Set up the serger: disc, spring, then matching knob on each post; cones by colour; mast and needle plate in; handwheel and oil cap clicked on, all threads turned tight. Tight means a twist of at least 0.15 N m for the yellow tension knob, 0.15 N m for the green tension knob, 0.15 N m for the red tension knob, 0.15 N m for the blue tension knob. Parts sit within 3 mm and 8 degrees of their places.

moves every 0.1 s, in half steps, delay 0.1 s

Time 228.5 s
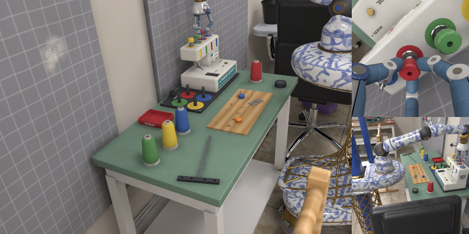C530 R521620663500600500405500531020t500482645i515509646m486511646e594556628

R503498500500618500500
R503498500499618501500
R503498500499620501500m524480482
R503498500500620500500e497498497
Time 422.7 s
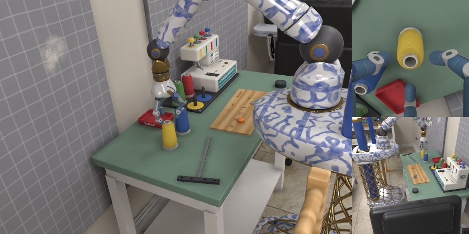C530 R475652508500600501400500501057t500464646i532518646m469518646e531531496

hold
R501500501
hold
R500502503
R500508503
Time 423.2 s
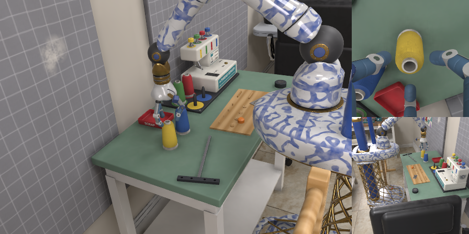C530 R475654508500600500400500501057t500464646i532518646m469518646e530533496

R501518501
R501528501
R501534501
R500534500
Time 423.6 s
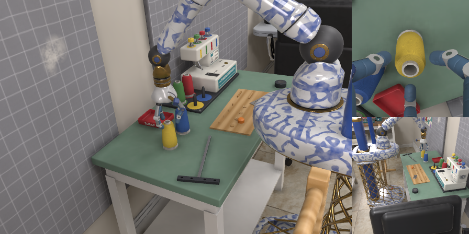C530 R475657509500600500400500501057t500464646i532518646m469518646e529535497

R500532500
R501524499
R501516499
R500508500
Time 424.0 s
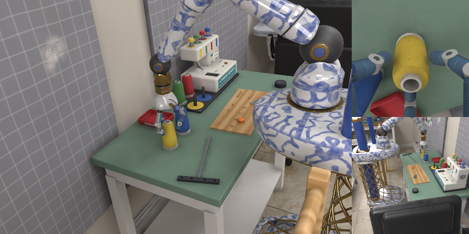C530 R475664509500600500400500501057t500464646i532518646m469518646e526539497

R500504500
R500500500
hold
hold
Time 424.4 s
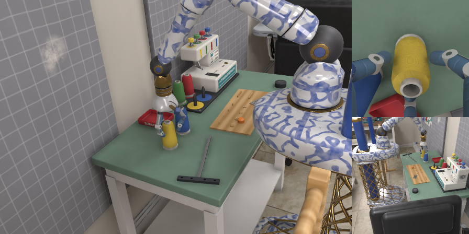C530 R475665509500600500400500501057t500464646i532518646m469518646e525540498

hold
Rt500504500i496498500m503498500
Ri492495501
Rt500504501i497498501m503498501
Rt500504500i496498500m503498500
Rt500504500i497498499m504498500
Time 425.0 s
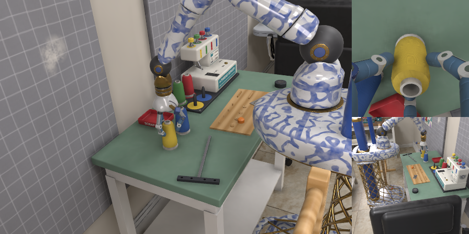C530 R475665509500600500400500501049t500467646i527516647m471516646e526540498

Rt500501500i498499499m501500500
Rt500506498i491495497m508496497
Rt500514495i481489492m518490493
Rt500522491i473484486m526485487
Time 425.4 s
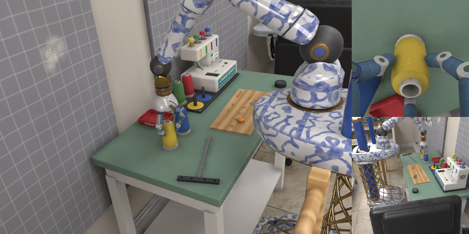C530 R475665509500600500400500501042t500471646i524514646m475514646e525540498

hold
Rt500520491i475485486
hold
hold
hold
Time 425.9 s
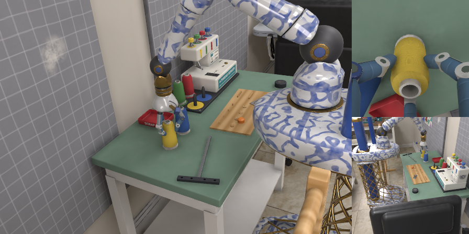C530 R475665509500600500400500501039t500472646i523514646m476514646e525540498

R500482500
R500462500
R501442501
R503428506
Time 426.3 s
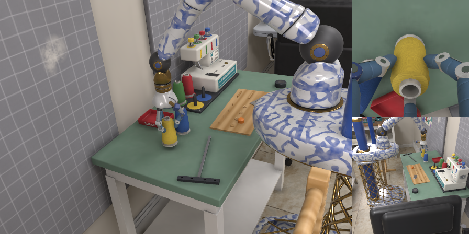C530 R475660509500600500400500501039t500472646i523514646m476514646e527537497

R504422513
R506422519
R512428527
R516432537
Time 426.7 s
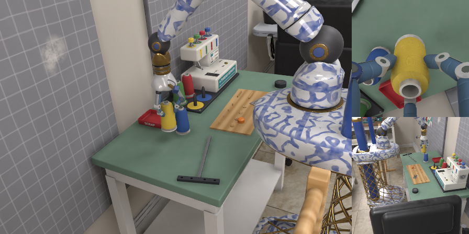C530 R476644512499600500400499501039t500472646i523514646m476514646e534528496

R518440549
R522448559i476484486m524487487
R525460564
R526468569
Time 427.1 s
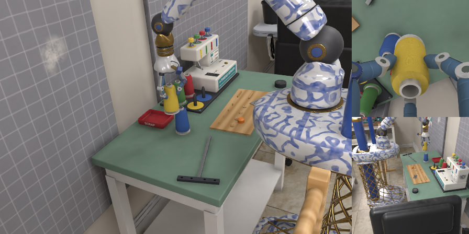C530 R481632522500600500400500501039t500472646i523514646m476514645e542523499

R527478570
R530484573
R529490575
R529496575
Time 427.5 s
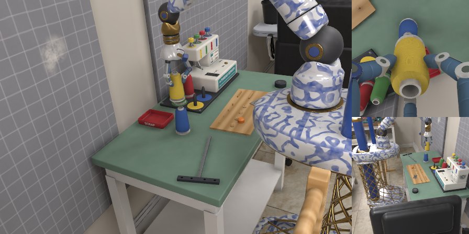C530 R488628539500600500400500501039t500472646i523514646m476514645e547522506

R529502575
R529506575
R529510575
R529514572
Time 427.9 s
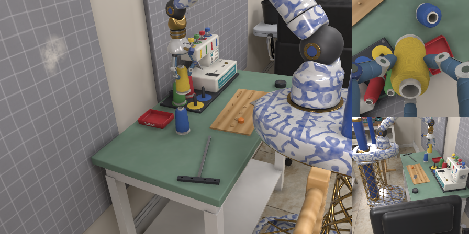C530 R493629553500600499400500501039t500472646i523514646m476514645e549524511

R529518572
R527522570
R527526570
R528530567
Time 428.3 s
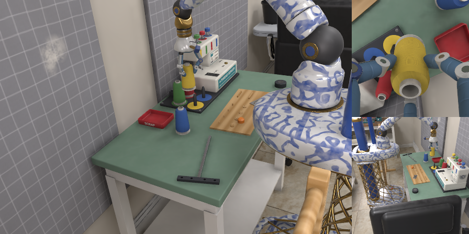C530 R499633568500600499400500501039t500472646i523514646m476514645e550530519

R525536562
R522542556
R516542537
R509536519
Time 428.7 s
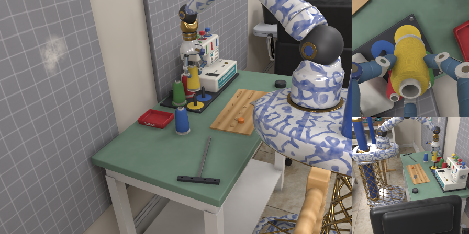C530 R504641580500600499400500501039t500472646i523514646m476514645e551538527

R503520506i476483486
hold
R500500500
hold
R500500500
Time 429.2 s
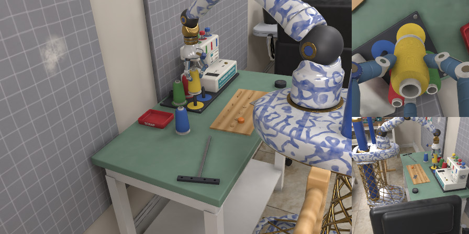C530 R504645582500600500400500501039t500472646i524513646m476514645e551542529

R497508497
R496520496
R497532497
R501538499
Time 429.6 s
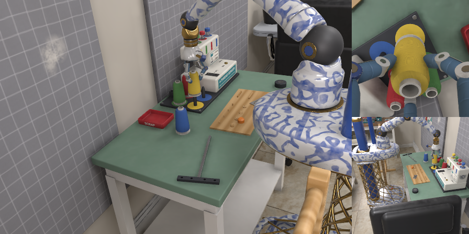C530 R504648581500600500400500501039t500472646i524513646m476514645e550543530

R501540499
R500538500
R499538499
R500536500
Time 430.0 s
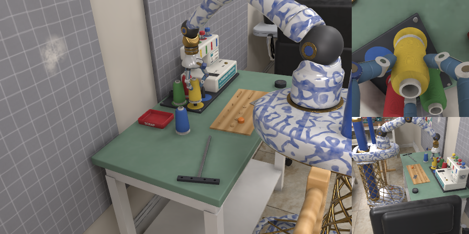C530 R504657581500600500400500501039t500472646i524513646m476514645e549547532

R501530499
R500520500
R500510500
hold
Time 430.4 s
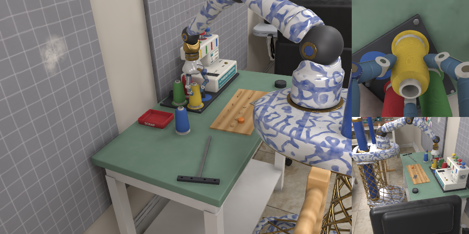C530 R504662581500600500400500501039t500472646i524513646m476514645e547551533

hold
R500500500
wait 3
R500498500
Rm523486488
hold
R500500500
Rt500514495i483488492m517490493
R500502500t500504498i495496498m505497498
R500502497t500499500i501500500m499500500
Rt500499500i501501500m499501500
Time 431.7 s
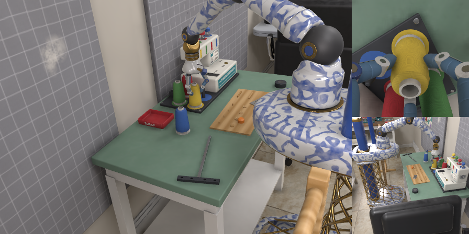C530 R504662582500600500400500501040t500471646i524514646m476514646e547551533

Rt500499500i501501500m499501500
Rt500498500i502501500m499501500
R500498500t500494500i506503500m495503500
R500482500t500494500i506503500m495503500
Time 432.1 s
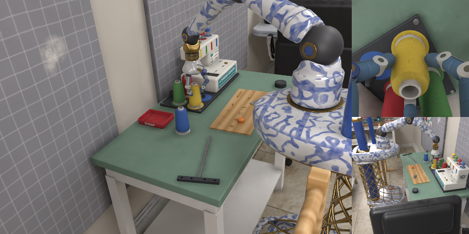C530 R504662581500600500400500501045t500469646i526515646m473515646e547551533

R500464500
R497450494500502500500
R495442483500504500500t500500501m499501501
R485448454500510500500t500500501
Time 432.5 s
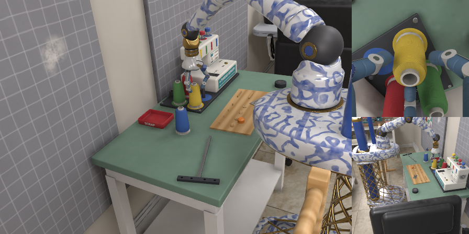C530 R504656581500600500400500502057t500463646i532518646m469518646e548547531

R477458429500514500500
R470470407499518499500
R467480397499522499500
R465492393499526499500
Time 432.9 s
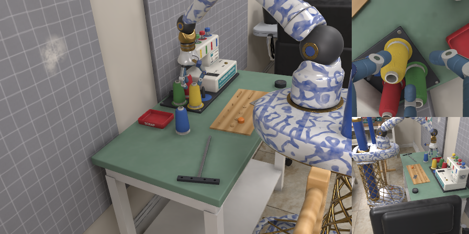C530 R499647567500600500401500511058t500463647i532518646m468518647e547536522

R464500394500524500500
R465506398500522500500
R470512407497518500500
R477518426497514500500
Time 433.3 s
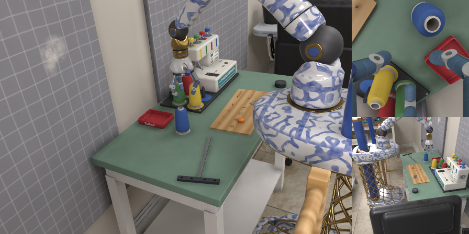C530 R492647545500600501404500528058t500463647i532518646m468518647e541530510

R483524450500508500500
R491528473500504500500
R496528490
R500518500
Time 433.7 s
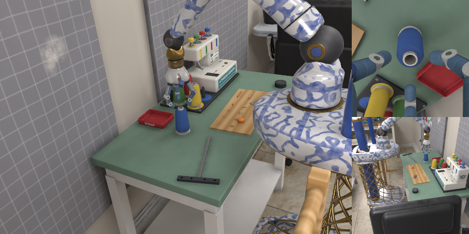C530 R488651534500600501406500535058t500463647i532518646m468518647e537531505

hold
hold
R501500499
R501508499
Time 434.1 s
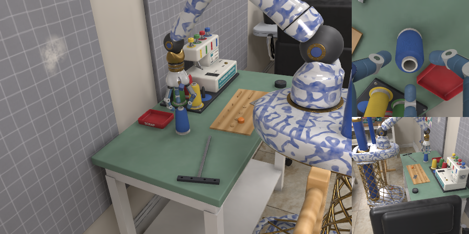C530 R488654534500600500406500535058t500463647i532518646m468518647e536532505

R501518499
R501528501
R501534501
R500534500
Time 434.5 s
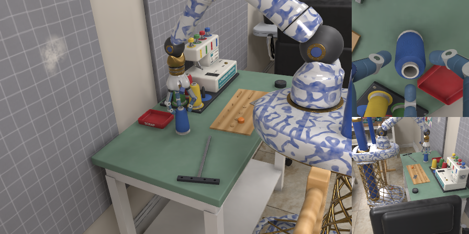C530 R488658534500600500406500535058t500463647i532518646m468518647e535534506

R501532499
R500524500
R500516500
R500508500
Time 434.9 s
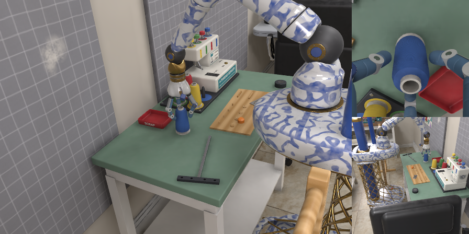C530 R488664534500600500406500535058t500463647i532518646m468518647e532538508

hold
R500500500
hold
Rt500503500i498499500m503498500
Rt500506500i496498500m505497500
hold
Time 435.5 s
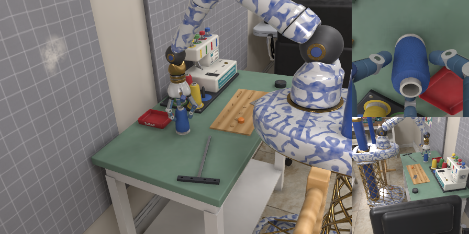C530 R488665534500600500406500535055t500465647i531518646m469518647e532539508

Rt500506500i496498501m505497500
Ri496498500m504498500
Ri496498500
Rt500508497i491495496m510494496
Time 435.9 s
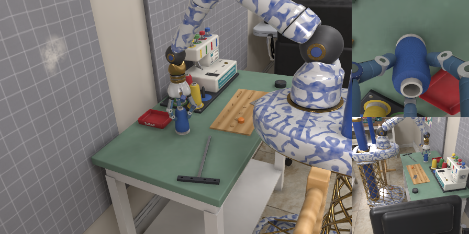C530 R488665534500600500406500535044t500471647i527515647m474515647e532539508

Rt500516494i481489492m519489491
Rt500519492i477487489m524486488
hold
Rt500517493i479488490m522488489
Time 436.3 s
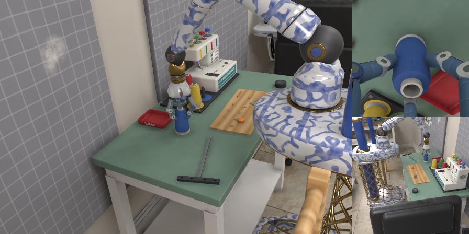C530 R488665534500600500406500535040t500473646i525515646m475514646e532539508

Rt500516493m521489490
Ri480488490
Rt500515494i480488491
Rt500516493i479488490
hold
hold
Rm522488489
Ri478487489
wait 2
R500482500
R500462500
